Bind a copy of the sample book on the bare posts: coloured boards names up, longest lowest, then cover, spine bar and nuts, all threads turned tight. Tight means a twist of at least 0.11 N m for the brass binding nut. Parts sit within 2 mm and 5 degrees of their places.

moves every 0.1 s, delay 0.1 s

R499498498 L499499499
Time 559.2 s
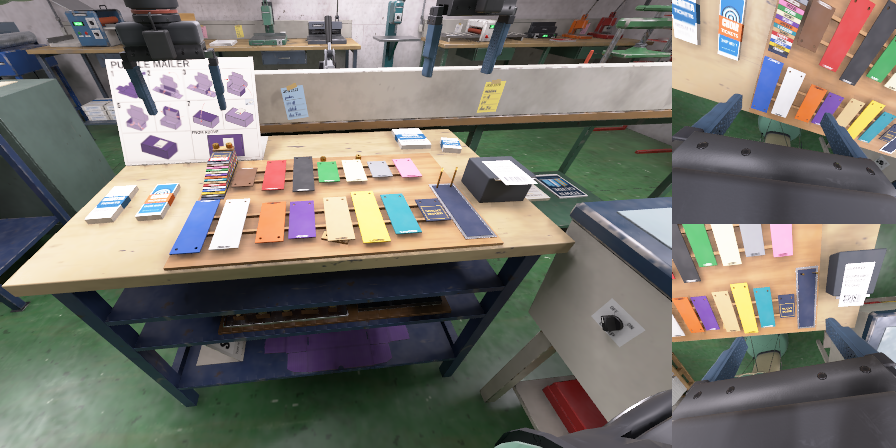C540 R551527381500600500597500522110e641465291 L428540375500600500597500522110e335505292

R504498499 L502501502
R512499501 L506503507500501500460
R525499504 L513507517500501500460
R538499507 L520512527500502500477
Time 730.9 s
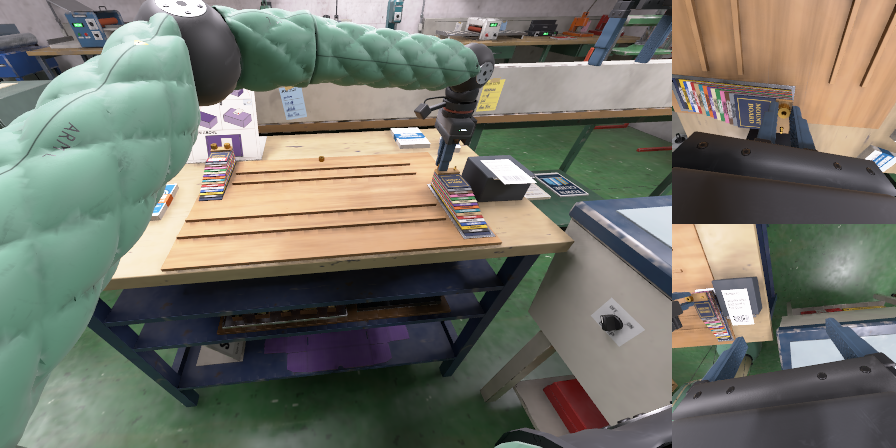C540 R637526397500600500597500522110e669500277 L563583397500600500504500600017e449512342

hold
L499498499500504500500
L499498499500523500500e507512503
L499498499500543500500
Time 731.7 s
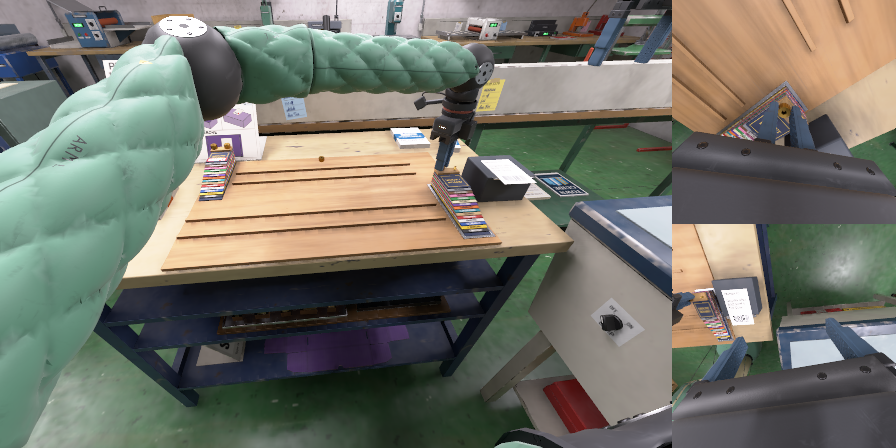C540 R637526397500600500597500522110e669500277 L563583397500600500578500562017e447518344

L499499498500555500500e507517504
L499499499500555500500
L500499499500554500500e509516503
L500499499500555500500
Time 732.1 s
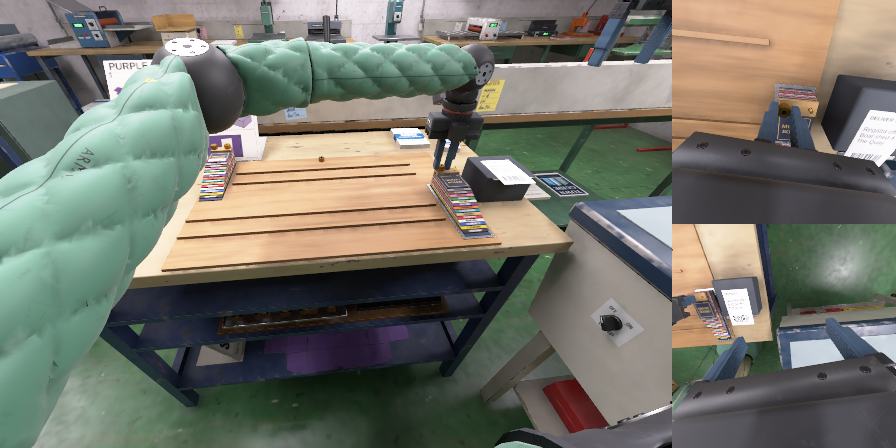C540 R637526397500600500597500522110e669500277 L563583397500600500599500485017e447523345

L500499499500555500500e507516502
L499499499500555499500e506513502
L499499498500555499500
L500499498500554500500e509514502
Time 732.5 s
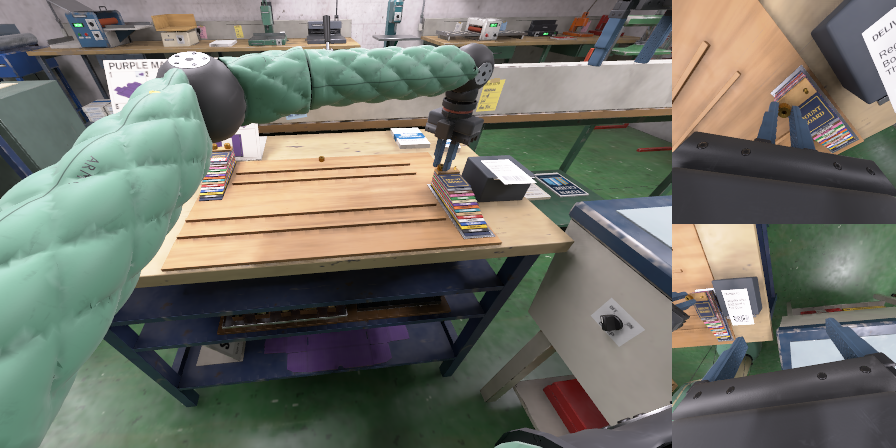C540 R637526397500600500597500522110e669500277 L563583397500600500556500417017e446527346

L500499498500555500500
L500499498500554500500e508512501
L499499498500555500500
L500499498500555500500e509511501
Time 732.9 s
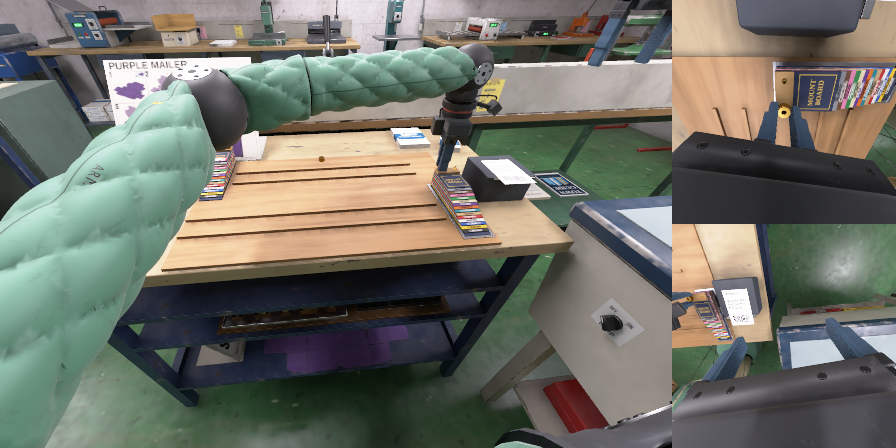C540 R637526397500600500597500522110e669500277 L563583397500600500477500403017e446531347

L500499498500556500500
L500499498500555500500e510511501
L499499498500554500500
L499499498500554500500e509510501
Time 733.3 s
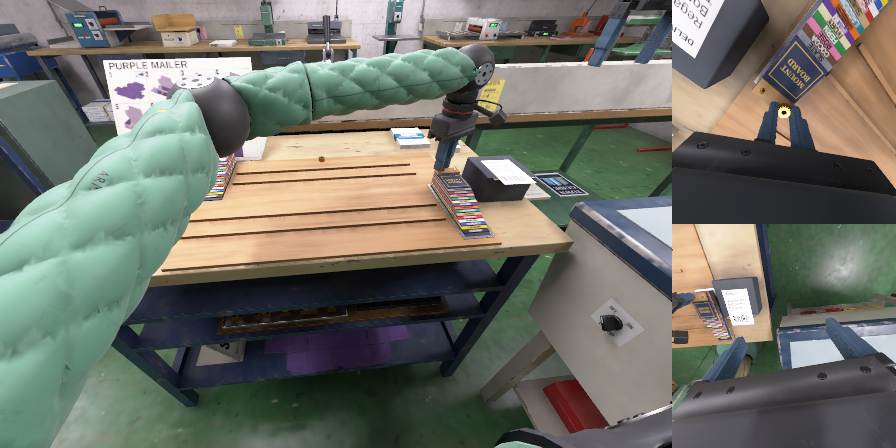C540 R637526397500600500597500522110e669500277 L563583397500600500412500452017e446534347

L499499498499554500500
L499499498499555500500e508509500
L500499498500555499500
L499499499500551499500e509508501
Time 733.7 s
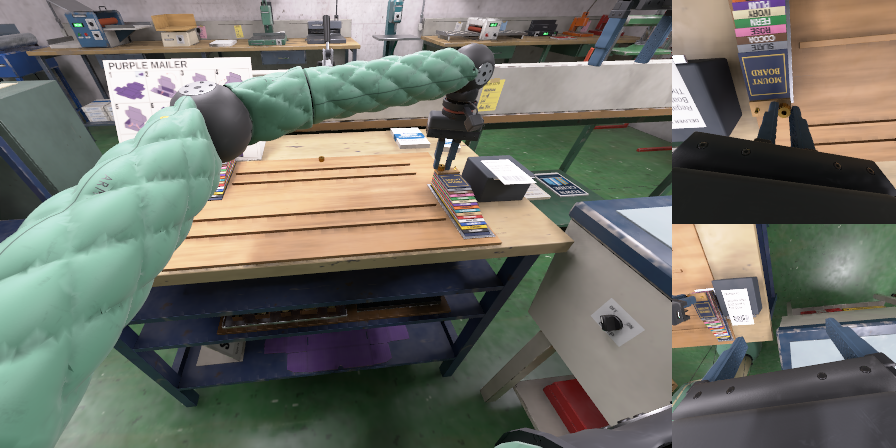C540 R637526397500600500597500522110e669500277 L563583397500600500405500531017e446536348

L499499499500533500500
L499499499500512500500
hold
hold
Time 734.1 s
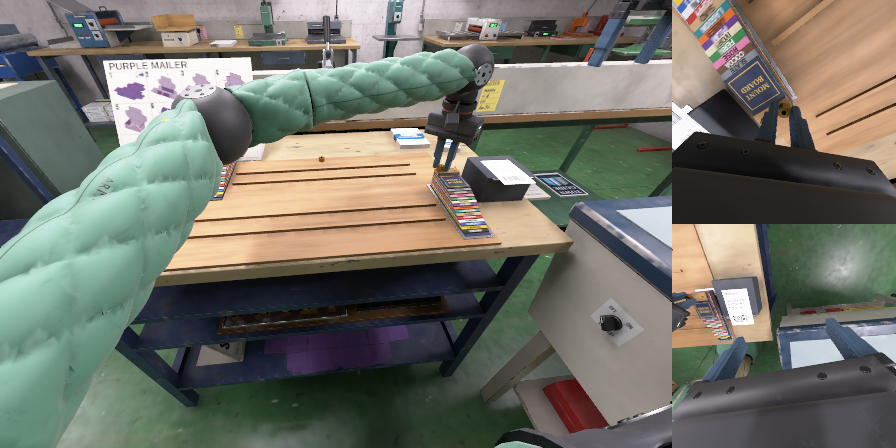C540 R637526397500600500597500522110e669500277 L563583397500600500424500565017e446537348

L499499498500500500510
L499499498500500500508
hold
hold
L500498499500496500500
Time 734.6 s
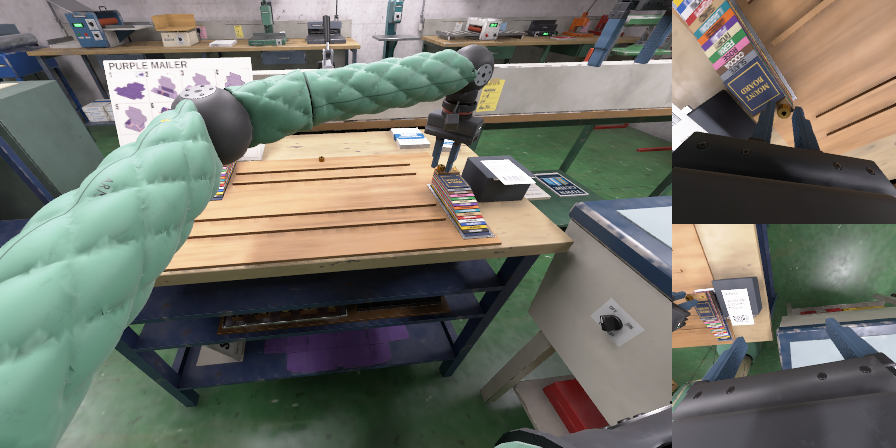C540 R637526397500600500597500522110e669500277 L563583397500600500424500566025e446537348

L500498499500477500500
L499498499500456500500e508500499
L499498499500447500500
L499497499501446500500e508499499
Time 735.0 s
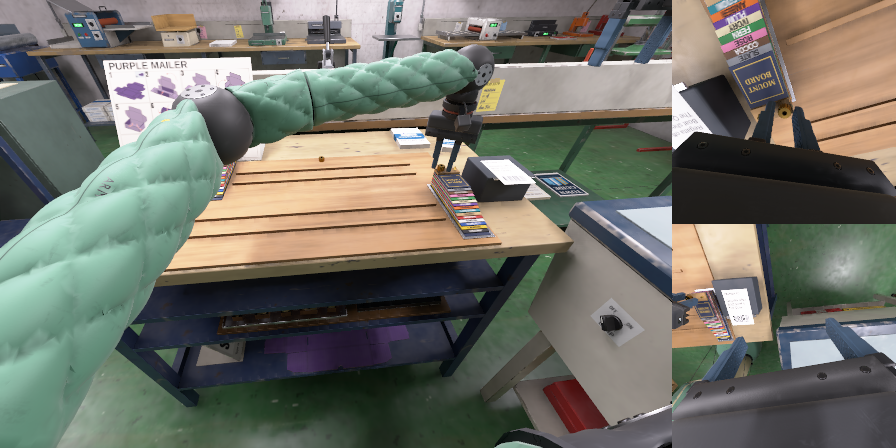C540 R637526397500600500597500522110e669500277 L563583397500600499407500536025e446536348

L499498498501445500500
L499498499500444500500e508499499
L500498499500445500500
L500497498500445500500e510497499
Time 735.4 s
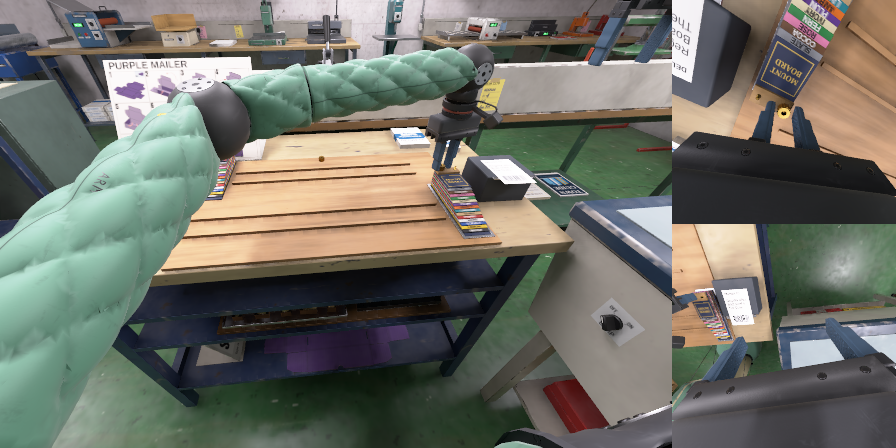C540 R637526397500600500597500522110e669500277 L563583397500600500410500456025e446534347

L499498498500445500500
L498498499500446500500e508497499
L499499499500445500500
L500498499500444500500e509497498
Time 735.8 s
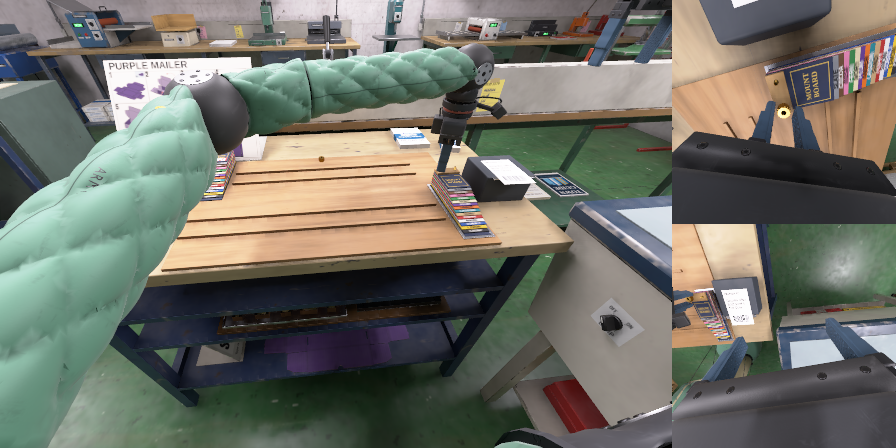C540 R637526397500600500597500522110e669500277 L563583397500600500461500408025e446532347

L500498499500445500500
L499498499500446500500e508496498
L499499498500446500500
L499498499501445500500e509495498
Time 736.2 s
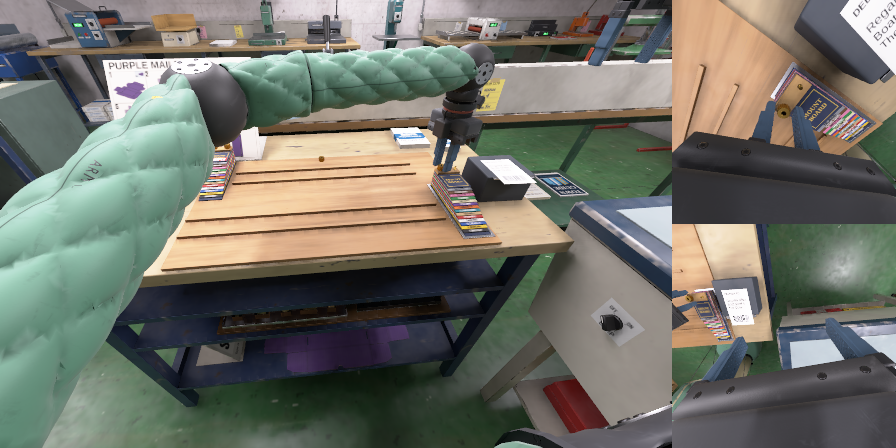C540 R637526397500600500597500522110e669500277 L563583397500600500543500409025e446528346

L499498499500446500500
L499498499500445500500e510496498
L499498498500446500500
L499497498500446500500e510495498
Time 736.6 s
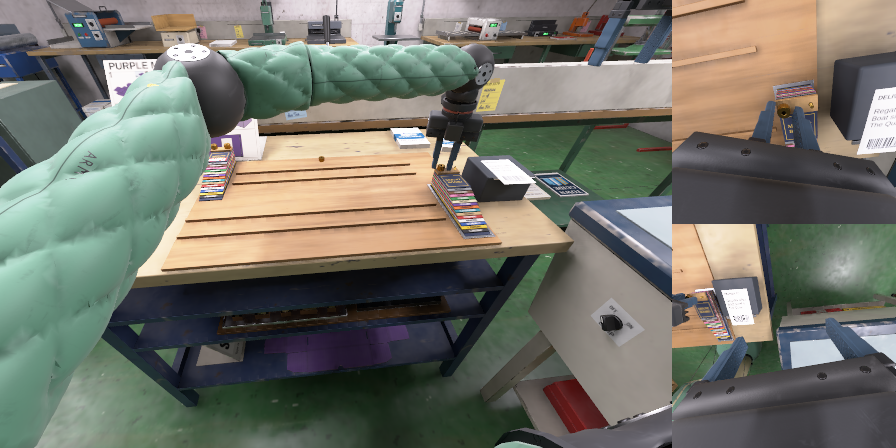C540 R637526397500600500597500522110e669500277 L563583397500600500596500470025e447524345

L499498499500444500500
L499498499501444500500e510495497
L499499499501446500500e510494497
L499498498500446500500
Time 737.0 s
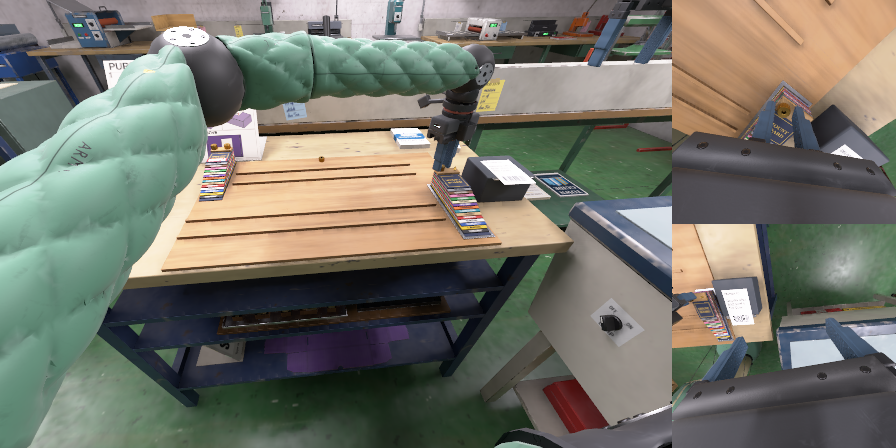C540 R637526397500600500597500522110e669500277 L563583397499600500580500559025e447519344

L499498499500445500500e511493496
L499498499500449499500
L499498499501469500500
L499498499500489500500
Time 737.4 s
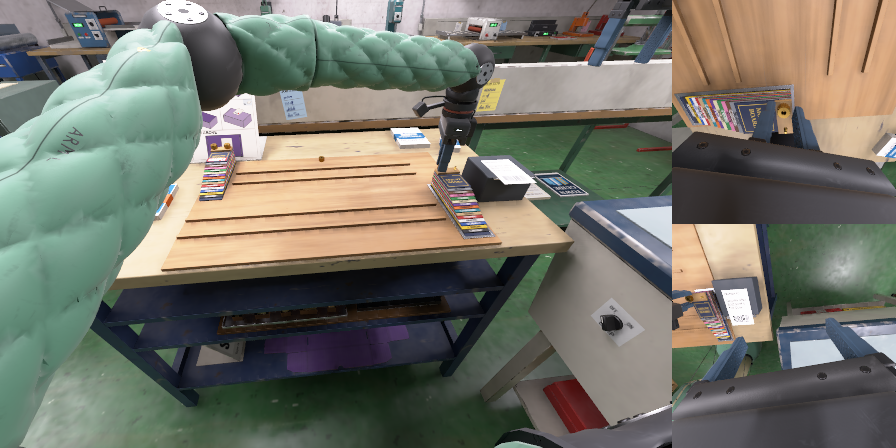C540 R637526397500600500597500522110e669500277 L563583397499600500522500598025e448514342

hold
L499498499500500500489
hold
hold
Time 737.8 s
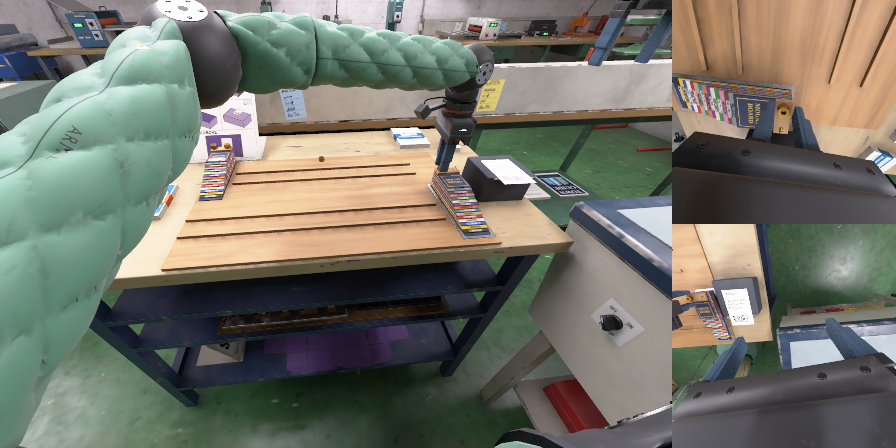C540 R637526397500600500597500522110e669500277 L563583397500600499503501600025e449513342

hold
hold
hold
L500499498500523500500e507511502
L500499498500547500500
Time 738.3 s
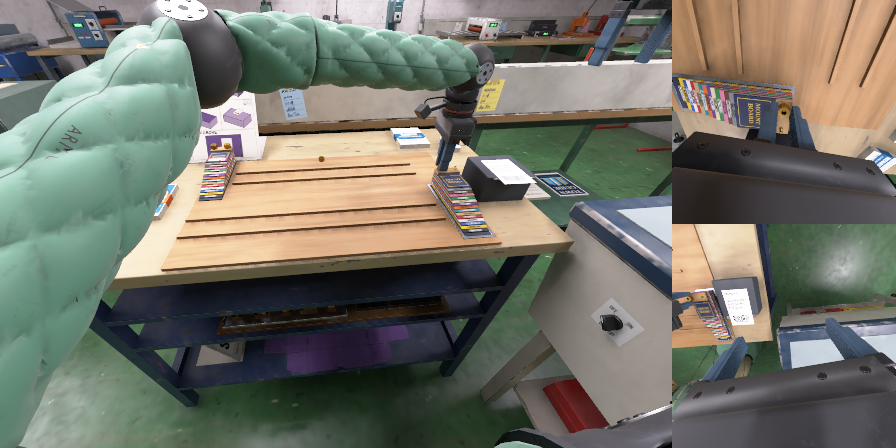C540 R637526397500600500597500522110e669500277 L563583397499600500508500600017e449513342

L499499498500554499500e505520506
L499499499500556499500
L499499499500554500500e507520505
L499499499500555500500
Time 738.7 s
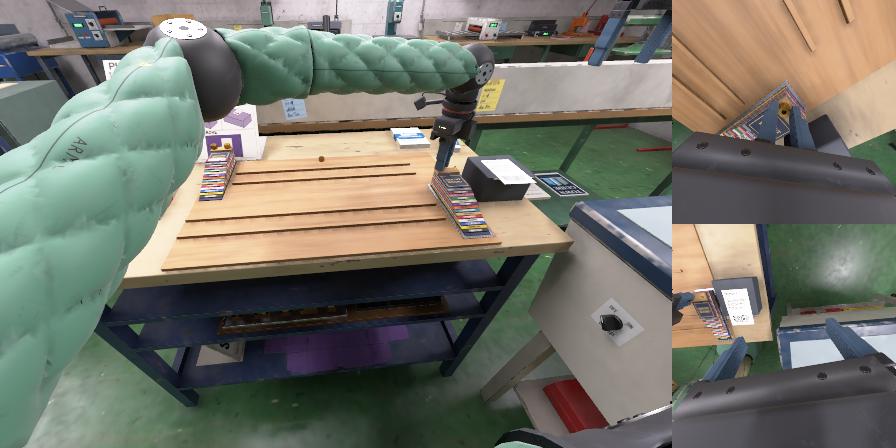C540 R637526397500600500597500522110e669500277 L563583397500600500578500563017e447518344

L499499499500556500500e507517504
L499499499500555500500
L500499499500555500500e509516503
L500499499500554500500
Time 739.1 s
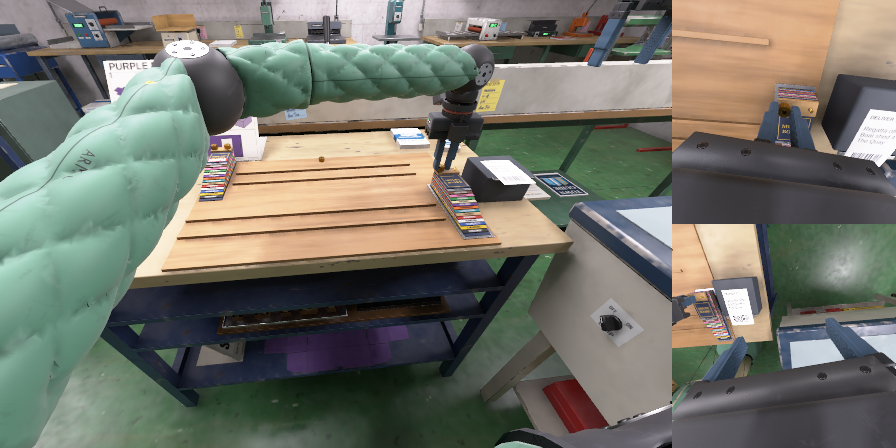C540 R637526397500600500597500522110e669500277 L563583397500600500600500494017e446524345

L500499499500555500500e508514502
L500499499500556500500
L500499499500556499500e507514502
L500499499500554499500
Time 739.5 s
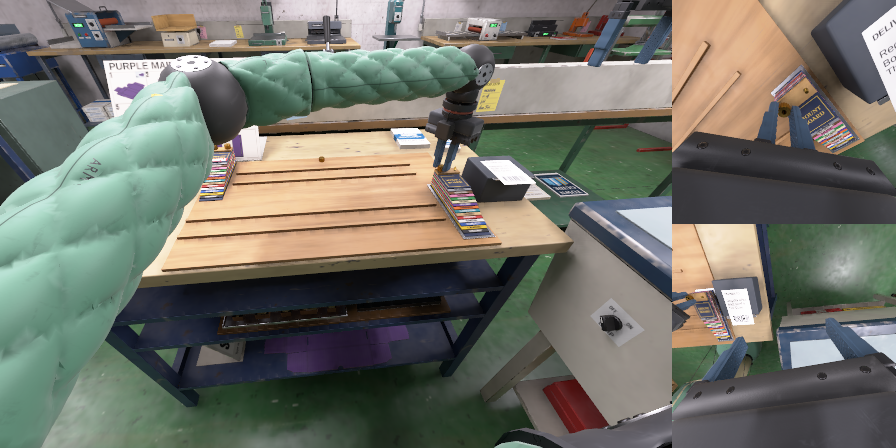C540 R637526397500600500597500522110e669500277 L563583397500600500556500417017e446528346

L500499499500555500500e508513501
L500499498500555500500
L500499498500555500500e508511501
L500499498500556500500
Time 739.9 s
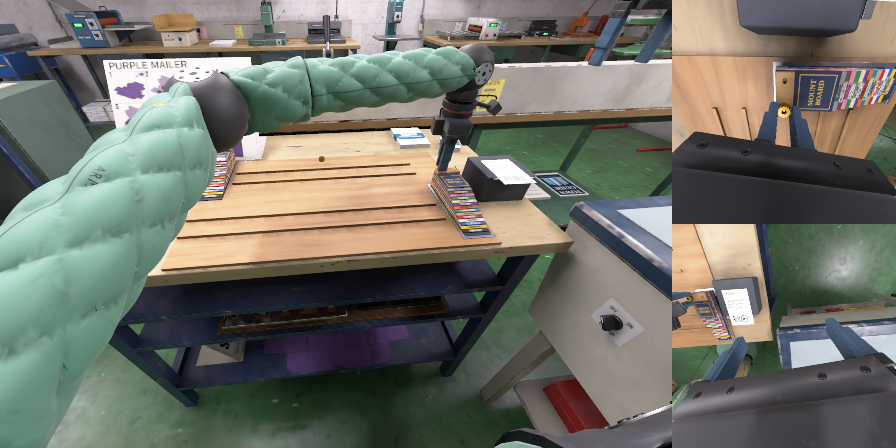C540 R637526397500600500597500522110e669500277 L563583397500600500476500403017e446531347

L500499498500555500500e507510500
L500499498500555499500
L500499498500556499500e508510501
L499499498500555500500
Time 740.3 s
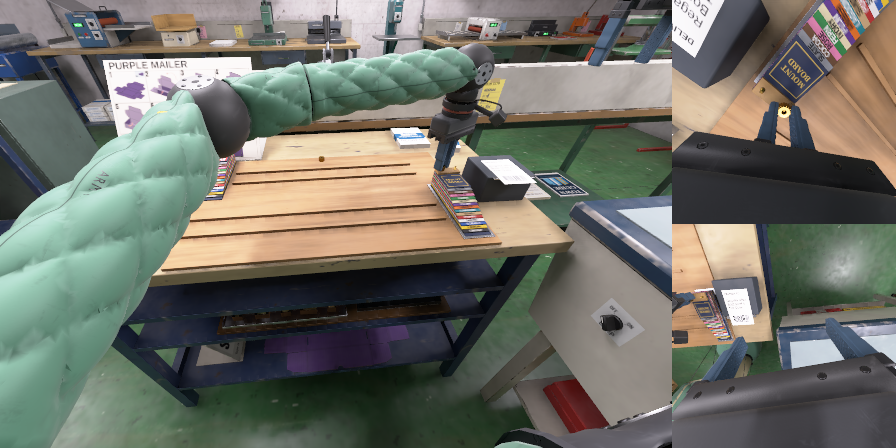C540 R637526397500600500597500522110e669500277 L563583397500600500418500443017e446534347

L499499498500555500500e510509501
L500499498500555500500
L500499498500555500500e508509500
L499499498500551500500
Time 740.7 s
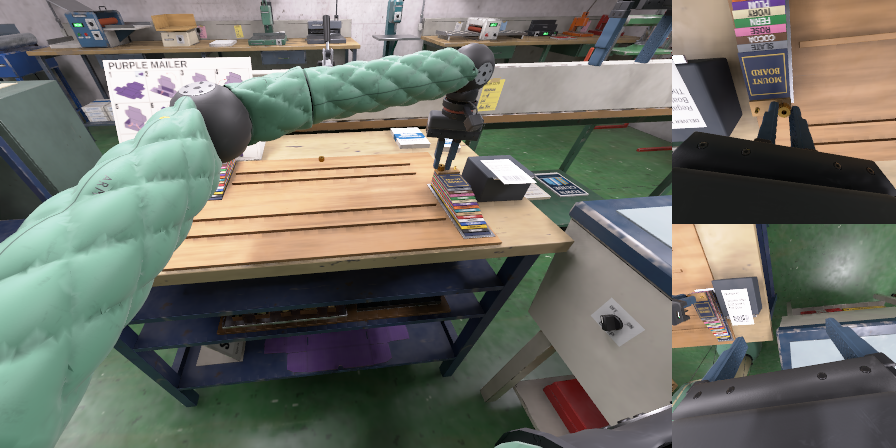C540 R637526397500600500597500522110e669500277 L563583397500600500403500522017e446536348

L499499498499532500500
L499499498499511500500
hold
hold
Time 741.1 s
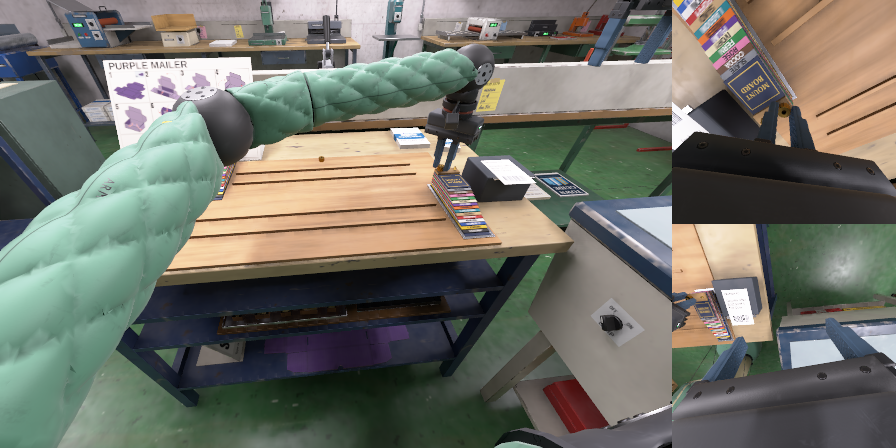C540 R637526397500600500597500522110e669500277 L563583397500600500425500566017e446538348

L499499498500500500510
L499499498500500500508
hold
hold
L499498499500487500500
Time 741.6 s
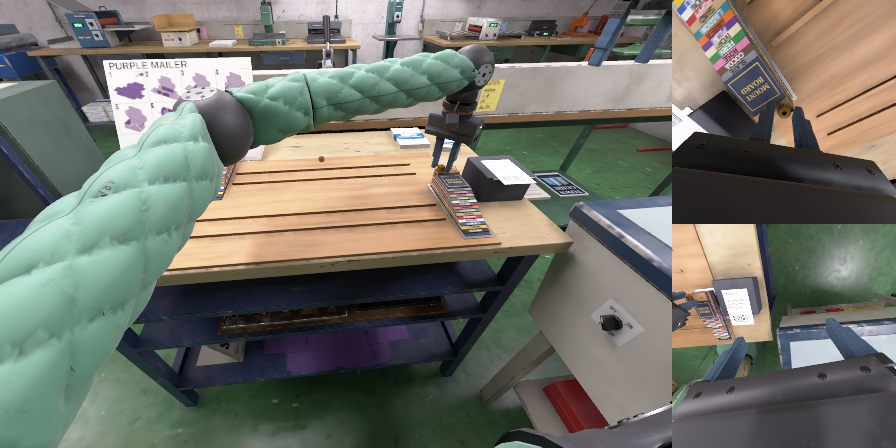C540 R637526397500600500597500522110e669500277 L563583397500600500425500566025e446538348

L499498499500465500500e508499499
L500498499500450500500
L499498499501445500500e508498499
L499499499501445500500
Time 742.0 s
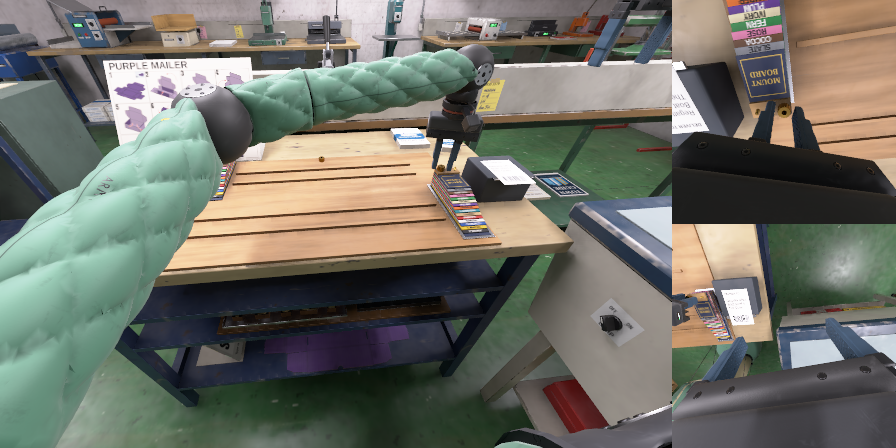C540 R637526397500600500597500522110e669500277 L563583397500600499404500527025e446537348

L499498499500446500500e508499499
L500498499500445500500
L499497498500446500500e508498499
L499498498500444500500
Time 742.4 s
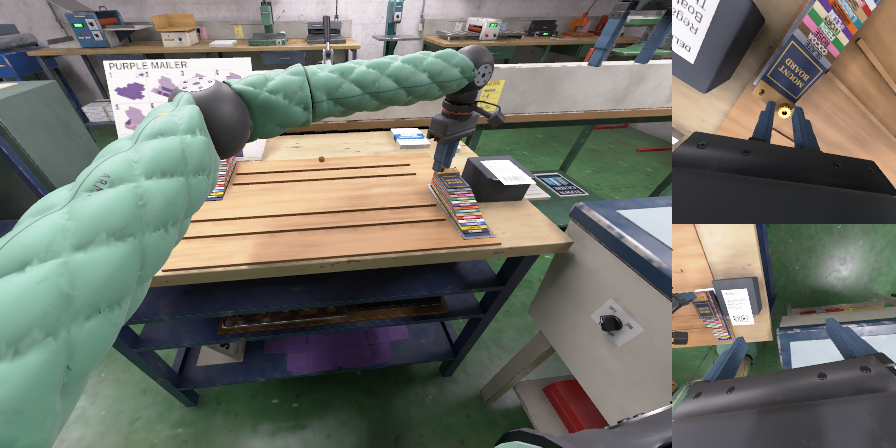C540 R637526397500600500597500522110e669500277 L563584397500600500414500448025e446535347

L499498499500444500500e509499499
L500499499500445500500
L499498499501445500500e510496499
L499498498500445500500
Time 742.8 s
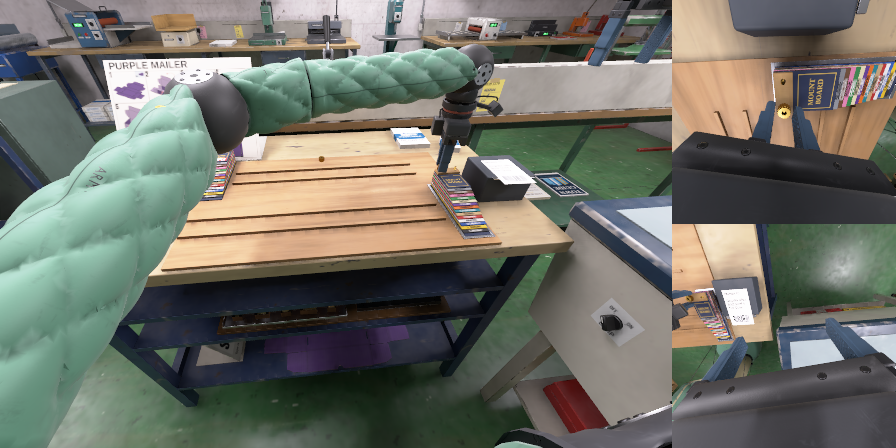C540 R637526397500600500597500522110e669500277 L563583397500600500491500400025e446532347

L499497498500445500500e508496498
L499499499500445500500
L499498499500445500500e509495498
L499498499500446500500
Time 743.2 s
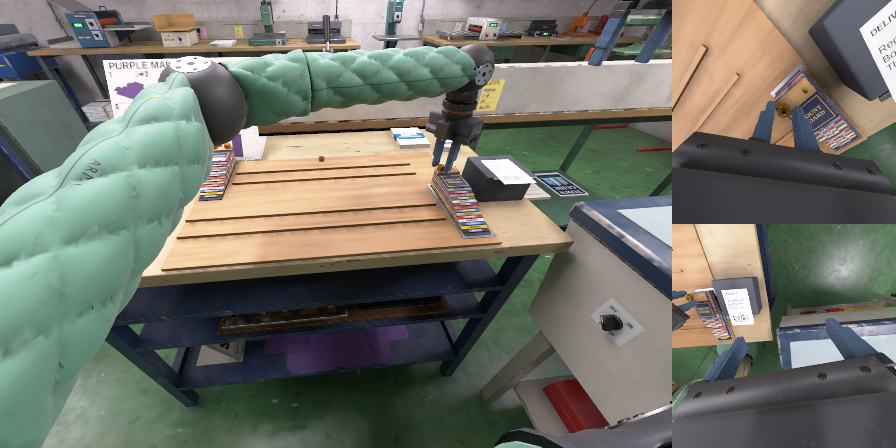C540 R637526397500600500597500522110e669500277 L563583397500600500568500427025e446528346

L499498499500446500500e509496498
L500499498500444500500
L500498499501445500500e510496498
L499498499501445500500
